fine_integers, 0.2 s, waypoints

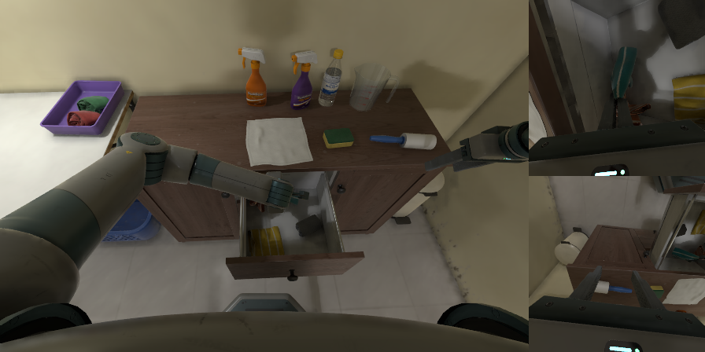R 496 -485 940, 36 7 -93, -1 100 7, 70. L 569 -29 679, 52 4 -85, -85 -6 -52, 5. Base. Head 0 56. Camera 126 -3 1446, 56 0 -83, 0 -100 0
49629,-48533,93956,23,27666,1014,6998,56929,-2863,67889,-19650,18394,-5130,485,0,0,0,4,9774

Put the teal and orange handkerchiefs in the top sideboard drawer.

49620,-48513,93980,49,27667,954,6998,55030,-3377,66316,-20161,17998,-4887,0,-6,-13,-1,29,9746
